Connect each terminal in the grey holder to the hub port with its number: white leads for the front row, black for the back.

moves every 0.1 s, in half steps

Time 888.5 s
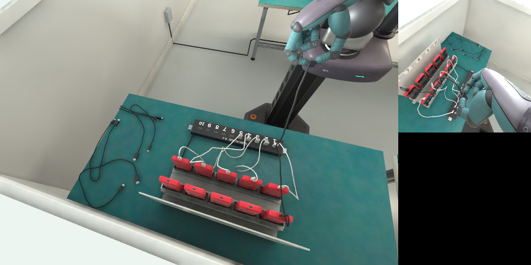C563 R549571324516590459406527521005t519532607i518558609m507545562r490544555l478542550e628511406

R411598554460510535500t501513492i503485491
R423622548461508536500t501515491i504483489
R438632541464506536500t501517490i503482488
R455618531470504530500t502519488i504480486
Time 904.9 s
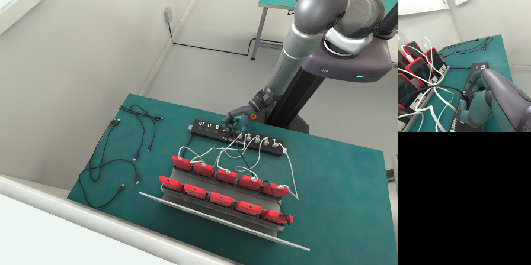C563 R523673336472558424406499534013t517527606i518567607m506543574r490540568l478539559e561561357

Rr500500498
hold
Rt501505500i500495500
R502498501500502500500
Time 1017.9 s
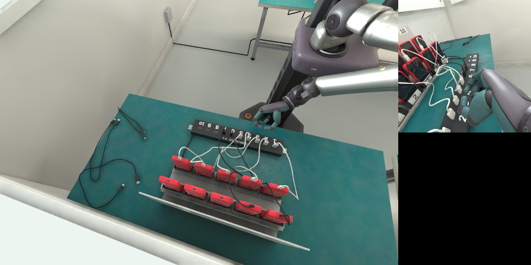C563 R554669336471564429408500538000t518536605i518558607m506543574r490540566l478539559e646577325

R533522442t500500501i500500501m500500501r500500501l501500500
R516518445t500502499i501496499m500501500r500500499
R504514454t500499501i500501501m500501501r500500501l500500501
R497510470t500499501
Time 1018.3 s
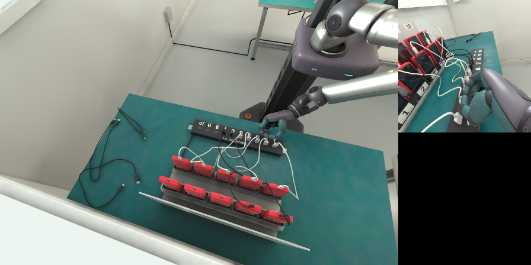C563 R558672327471564429408500538000t518538605i519555607m506544574r490540565l479539559e652576328

R496510485i499502501
R498512493
R498512499
R499512502
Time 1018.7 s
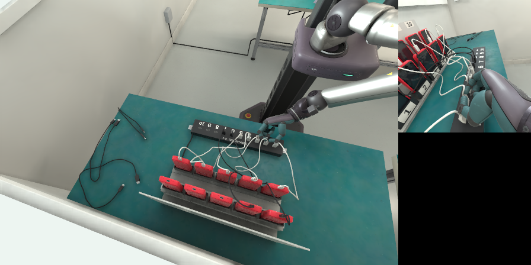C563 R558673325471564429408500538000t518537606i518557608m507544574r490540566l479539560e651577328

R499510502
R498510503
R499510502
R499514502
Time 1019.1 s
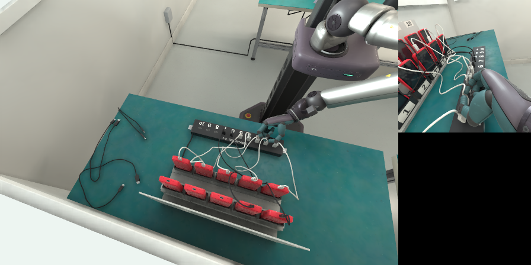C563 R557674325470564429408500538000t519537606i519557607m507544574r490540566l479539560e651579327

R500514500t498500501i500501501e510518500
R502514501e507518500
Rt497499501
R500512500t496499501
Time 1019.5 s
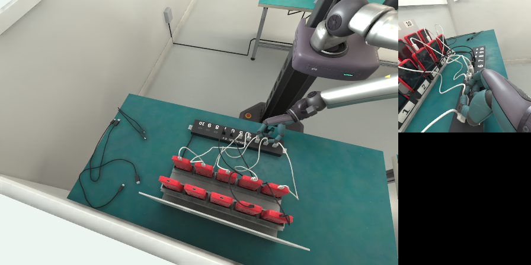C563 R557675326470564429408500538000t520538606i519556606m507544574r490540566l479539560e652580327

Ri499503503
hold
Rt495498502i498503504
Ri498504504
Rt494498502
R500512500
R499502502t494498502i498505504
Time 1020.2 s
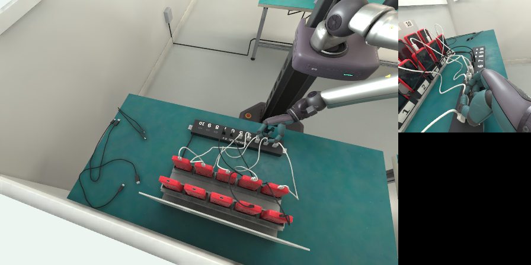C563 R558674326470564429408500538000t519538606i519556607m507544574r490540566l479539560e652580328

R499492504t494494502i498509504
R504484518t494493502i498510504
R511476535t495493502
R519466551t497495501i500500499
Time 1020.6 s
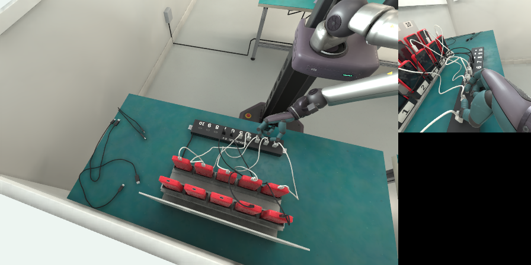C563 R558672328471564429408500538008t513531608i517565611m507544574r490540566l479539560e652577328

R522458561t502500499i501496497
R517464547t504502498
Rt504503499
hold
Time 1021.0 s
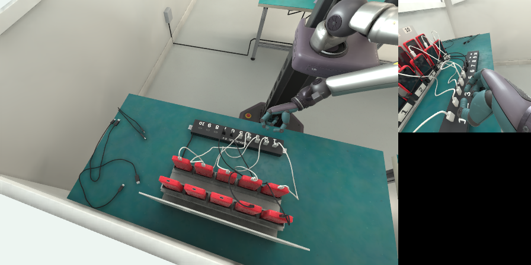C563 R561667335471564429408500538005t517533606i518562608m507544574r490540566l479539560e653573330

Ri500499500
hold
hold
R516508489t500503500i500496500e529506514
R530518473t501503498i501495498m500499499r500500499l500500499
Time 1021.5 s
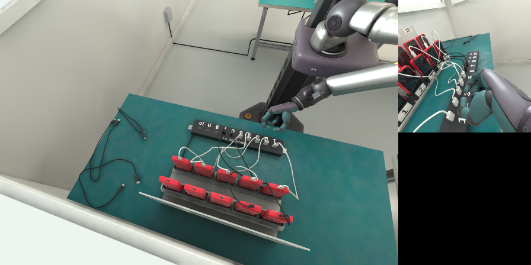C563 R562668334471564429408500538002t517535607i518559608m507544574r490540566l479539560e654573330

R538524451t500503500i500497500m500499500r500500499l501500500
R531526441t501504497i501495497m500500499l500500499
R515520442t500500501i500500501m500500501r500500501l500500501
R503514452t500502499i501496499m500500499r500500499l500500499
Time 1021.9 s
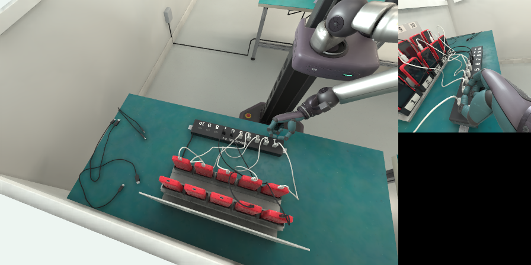C563 R566671326471564429408500538000t518538605i519556607m507543574r490540566l479539559e661574334

R497512470t500497501i500502501m500500501r500500501l500500501
R496512485t500499501
R498512496i499503501r500500501
R500512500
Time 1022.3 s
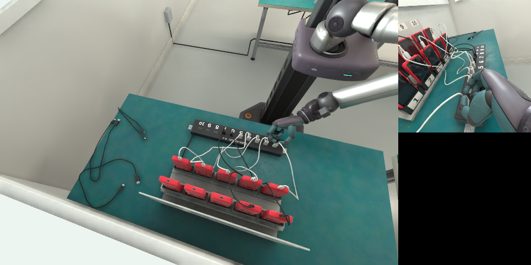C563 R566673323471564429408500538000t518537606i519557608m507543574r490540566l478539560e661575334

R499510502
R499510502
R498510503
R499510502e504514498
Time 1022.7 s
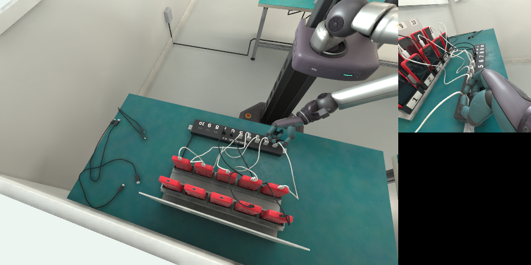C563 R566674323470564429408500538000t518537606i519557607m507543574r490540566l478539560e661576333

R500512503t499500500e506516499
R500514500
hold
hold
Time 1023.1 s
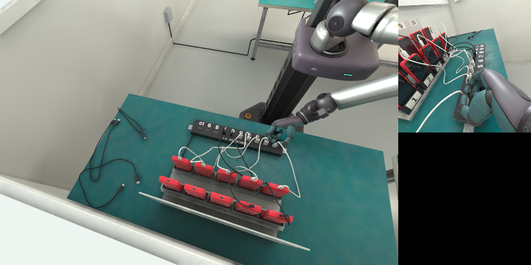C563 R566675323470564429408500538000t519537605i519557606m507543574r490540566l478539560e661578333

Rt498502499i500498500m500500499r500500499l501500499
Rt499505498i501496499m500500497r500500497l501500497
Rt499507497i501494498
Rm500500497r500500497l501500497
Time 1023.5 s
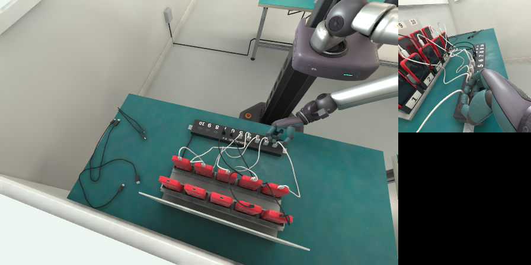C563 R566675323470564429408500538000t520540604i520554605m507543572r490540564l479539557e661578333

Rm500500497r500500497l501500497
Rt499503499i500498500m500500497r500500497
Rt499502500i500499501m500500497r500500497l500500498
Rt498501500m500500497r500500497l500500498
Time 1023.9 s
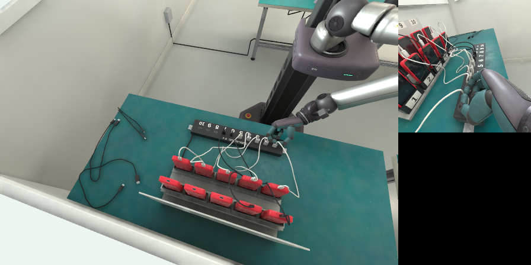C563 R566675323470564429408500538000t520540604i520554605m507544568r491540560l479539554e661578333

Rt498501501i499500502m500500497l500501498
R499500502t498500501i499501502r499501498
R500492507m500501499r499501500l500501500
R506484519t498498501i499503502m500500502r500500501l500500501
